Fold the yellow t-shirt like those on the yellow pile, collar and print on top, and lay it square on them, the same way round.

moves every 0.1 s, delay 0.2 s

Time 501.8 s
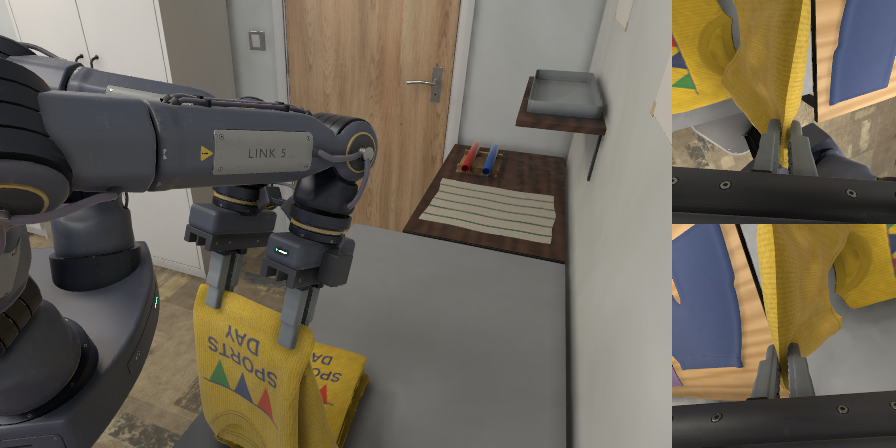C529 R485597353477591466550541576007e441524323 L459597370477591466450459424007e394529395

R496513497498491501500 L491513488497490501500
R496514498498491500500 L492514489498491501500
R496513499498492500500 L493513491498492501500
R497513500498493501500 L494513493499494500500
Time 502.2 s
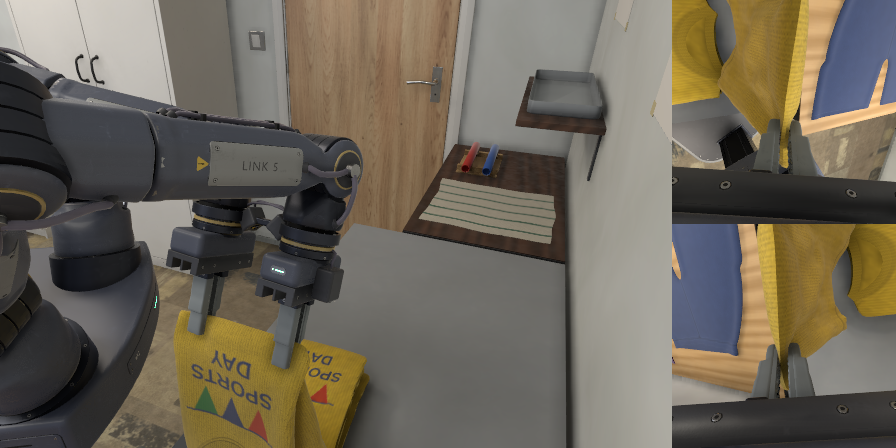C529 R483602350481589459538545581007e441524323 L454602364481589459463455419007e389531392

R498512500499495501500 L496512496499495500500
R498510500 L497510498
R498508500500499500500 L497508499e500506495
R499505500 L498506500
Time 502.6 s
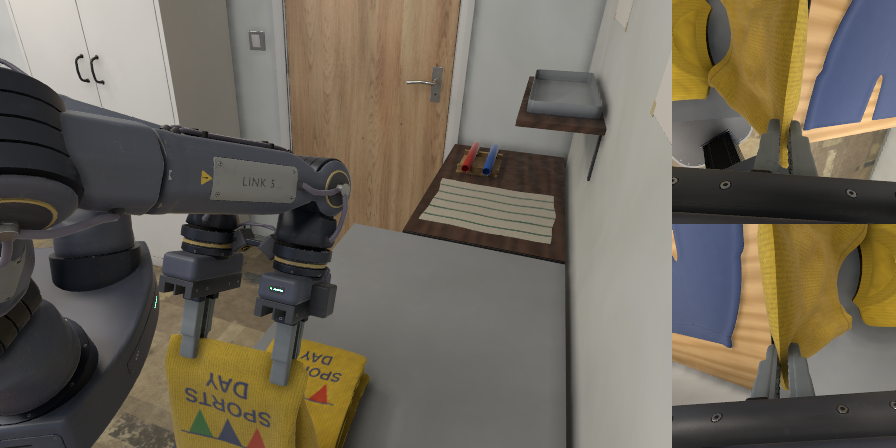C529 R482608350484588456530547583007e443526322 L453608361484589456470453417007e387532391

R499504500 L499504501
hold
hold
hold
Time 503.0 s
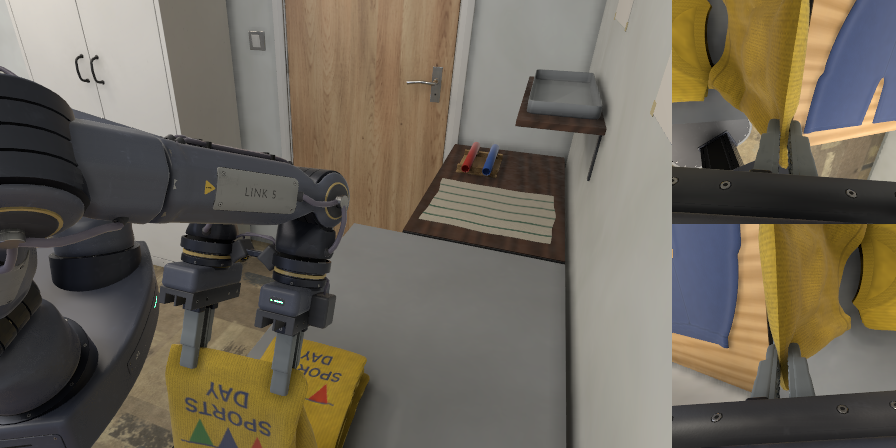C529 R482611349484588456530547583007e444527322 L453611360484588456470453417007e387534389

hold
hold
hold
R500500503 L499500503
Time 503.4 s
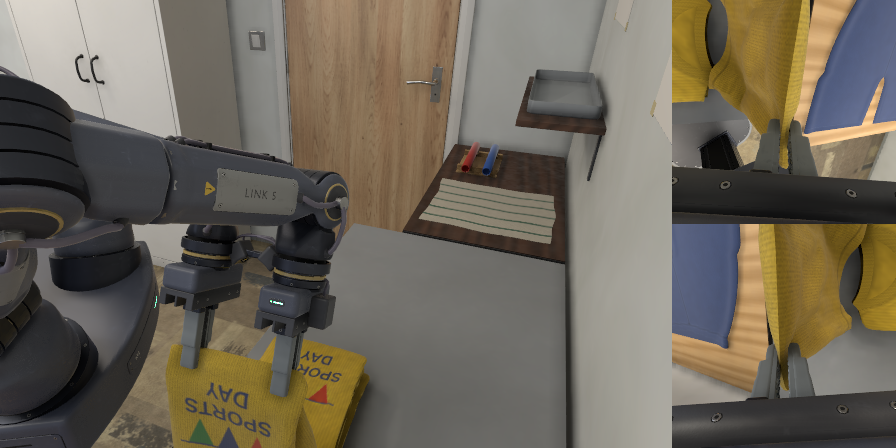C529 R482611349484588456530547583007e444527322 L453611360484588456470453417007e387534389

R500500506499500500500 L500501505499500500500
R501501508 L502501508
R502502510 L503502510
R503503512499500500500 L503502512499500501500
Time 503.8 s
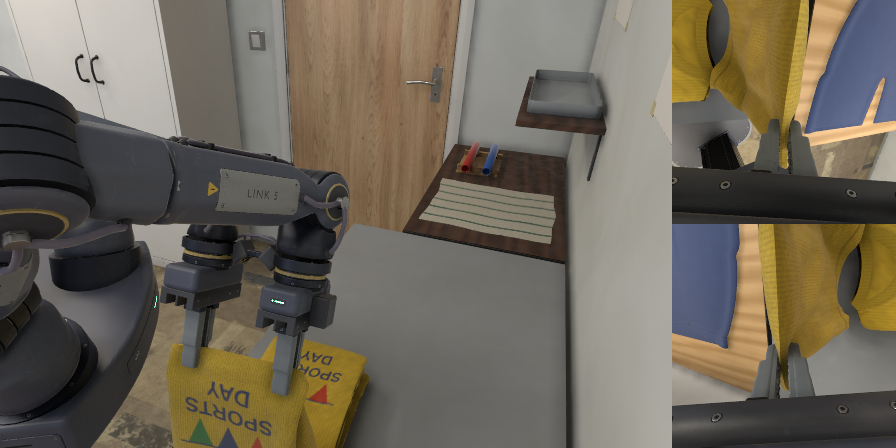C529 R482611351484588456530547583007e446527324 L453611361484588456470453417007e388533390

R504502514 L503503513
R505503515499500500500 L504504515499500500500
R505504516498500501500 L505504517499500500500
R505506519e517513512 L505505519498500501500
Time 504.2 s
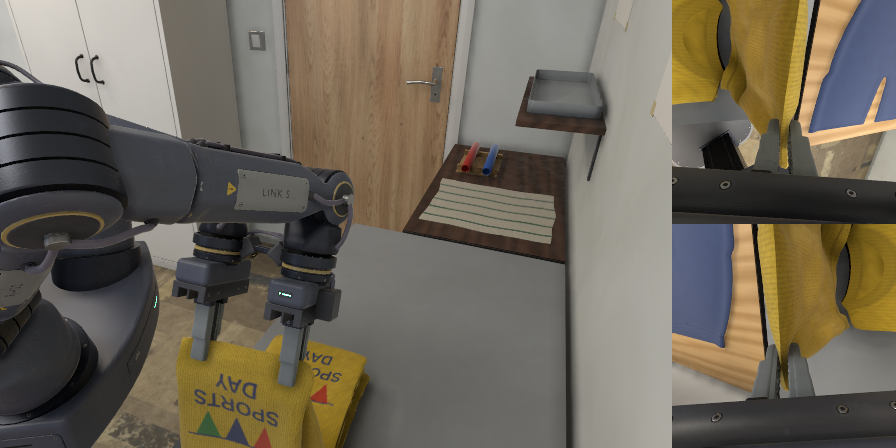C529 R485613357484588455530548582007e450530327 L455613367484587454470452418007e392533391

R506508520499499500500e517514513 L506508520
R506509521498499500500e517513515 L506509520499500500500
R507509522 L506510522499499500500
R507511523498500501500 L507512523498499501500e520504502
